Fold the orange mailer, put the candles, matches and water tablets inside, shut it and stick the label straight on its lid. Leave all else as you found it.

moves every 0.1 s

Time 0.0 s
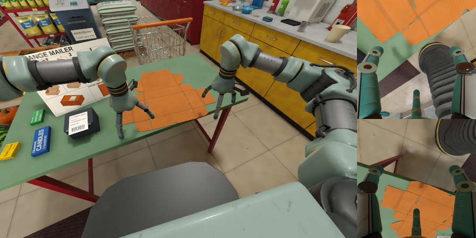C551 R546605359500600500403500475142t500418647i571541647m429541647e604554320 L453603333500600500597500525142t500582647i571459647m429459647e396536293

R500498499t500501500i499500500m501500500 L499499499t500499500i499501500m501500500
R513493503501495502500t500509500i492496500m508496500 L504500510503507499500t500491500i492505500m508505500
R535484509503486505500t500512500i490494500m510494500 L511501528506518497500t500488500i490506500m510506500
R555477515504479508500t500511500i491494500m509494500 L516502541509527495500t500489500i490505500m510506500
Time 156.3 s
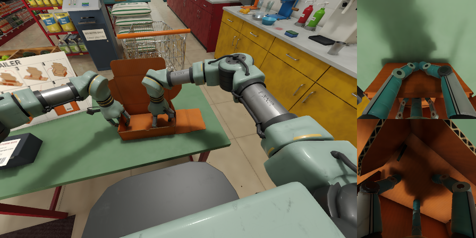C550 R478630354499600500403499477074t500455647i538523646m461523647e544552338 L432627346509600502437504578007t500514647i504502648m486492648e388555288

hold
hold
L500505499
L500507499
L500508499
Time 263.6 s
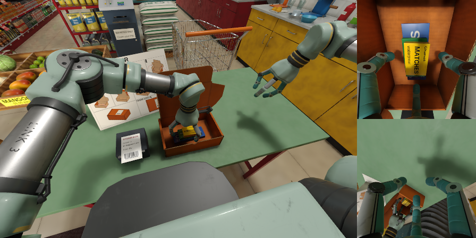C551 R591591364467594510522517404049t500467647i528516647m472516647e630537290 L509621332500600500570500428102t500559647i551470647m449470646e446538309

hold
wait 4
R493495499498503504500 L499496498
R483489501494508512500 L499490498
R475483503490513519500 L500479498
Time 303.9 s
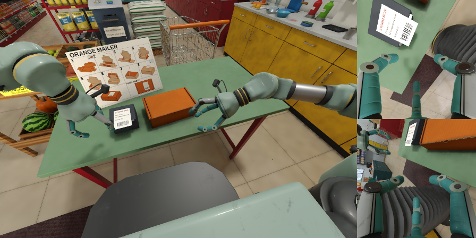C550 R515593328414551490551586500056t500465647i532518647m468518647e627553298 L430591319506599513596498472078t500547647i542476647m460477647e374520267

R436501514519497519500t500512500i490494500m511494500 L496488526508501490500t500488500i490506500m510506500
R439501511519500518500t500512500i490494500m511494500 L497488525508501490500t500488500i490506500m510506500
R442502509519503517500t500510500i490494500m510495500 L498487525508501491500t500489500i489506500m510506500
R445504507518505515500t500507497i491495496m510495496 L498487525508501490500t500496499i494503499m505503499
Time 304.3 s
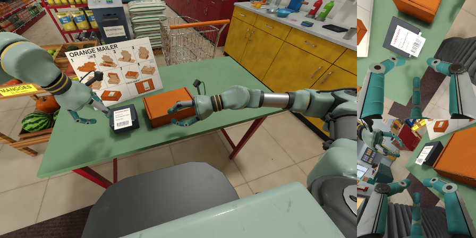C550 R493594333405532500531593521028t500479647i520511647m481511647e617562309 L429587329518596522595488471050t500532646i529483647m472484646e372524264

R447505506517506514500t500503500i498499500m503498500 L498488525508501491500t500487496i483510494m517510494
R453505504516507512500t500505499i494497498m506496498e454483539 L498489523508501491500t500497499i496502499m503502499
R460506503515507509500t500513495i485491493m515491492 L498490521507501492500t500490497i488507496m512507496
R465509503515509506500t500501500i499500500m501499500 L498489520507500492500t500505502i506497503m494496503
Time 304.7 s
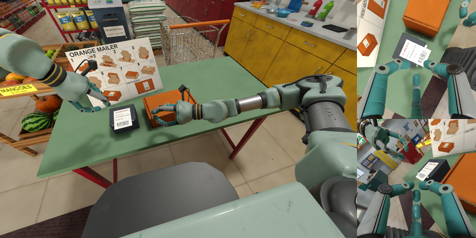C551 R477596335402517513521591537005t500488643i509505642m492504642e601559322 L429583338529591530593481468028t500524644i519489643m482490643e371527263

R465511501515511504500t500494502i505503503m494504503 L499489522507501491500
R465513499516512503500 L500488524508501491500i507496503
R467515497517513501500 L499488526508501490500t500502501
R470517495517514499500t500499501 L499488526508501490500
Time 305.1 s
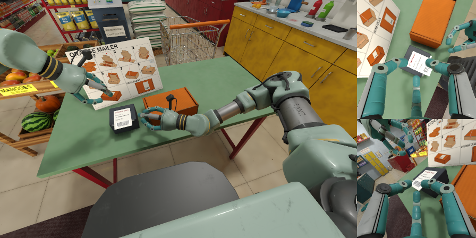C551 R464601336405510530524582552023t500480646i517510646m484510646e583562331 L429579348540583538590473465043t500530646i526485647m475485646e370531264

R472518491517514497500 L499488526508501490500
R475518488518514495500 L499489521507500492500
R478518485518514493500 L500493512
R480517482519514491500
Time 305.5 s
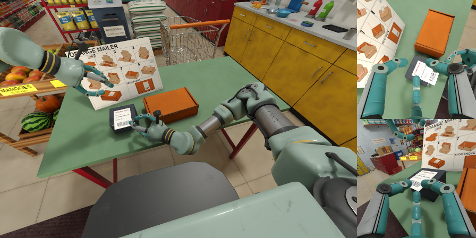C551 R455608332412507548540567563023t500480647i517510646m484510646e566574332 L429576355547577543587467462043t500530647i526485647m474485646e371535266

R482515479519513489500 L501498499501500500500
R487512481516511490500e462527492
R493506488510506494500e477514495
hold
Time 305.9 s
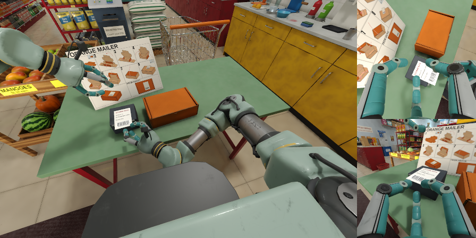C550 R450613327419507558554550568023t500480647i517510646m484510646e552585330 L429576355548576544587468462043t500530647i526485647m474485646e371535266

hold
hold
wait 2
R501498499
R502498500 L503498499
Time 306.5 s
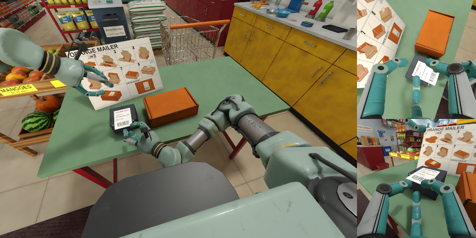C550 R450613327419507559554550568023t500480647i517510646m484510646e552585330 L429576355547576544587468462043t500530647i526485647m474485646e371535266

R503498500
R503499500
L502498499
R501499499
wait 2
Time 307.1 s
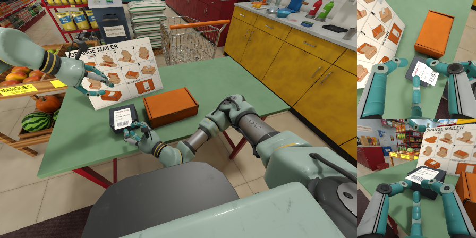C550 R451613327419507559554550568023t500480647i517510646m484510646e552585330 L429576355547576544587468462043t500530647i526485647m474485646e371535266

R496499502
R492500506500501500500
R488500509
R487501509
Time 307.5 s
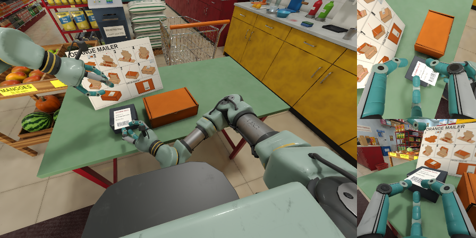C550 R447613330420507559554550568023t500480647i517510646m484510646e550584330 L429576355547576544587468462043t500530647i526485647m474485646e371535266

R487500509
R488500509
R488500509
R488500509
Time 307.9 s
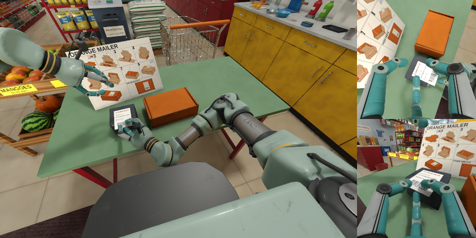C550 R442614333420507559554550568023t500480647i517510646m484510646e546583330 L429576355547576544587468462043t500530647i526485647m474485646e371535266

R492500506
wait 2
R501499499
hold
Rt500504500i498499501m502498501
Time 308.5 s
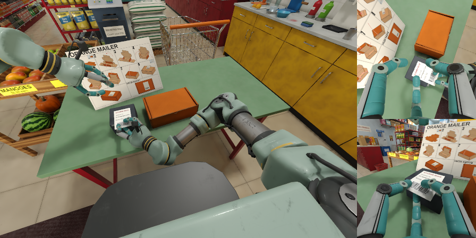C550 R441614335420507559554550568023t500480647i517510646m483510646e545583330 L429576355547576544587468462043t500530647i526485647m474485646e371535266

Rt500505500i497498501m503498501
R501500499t500505500i496497500m504497500
Rt500505500i495497500m505497500
Rt500505500i495497500m505497500
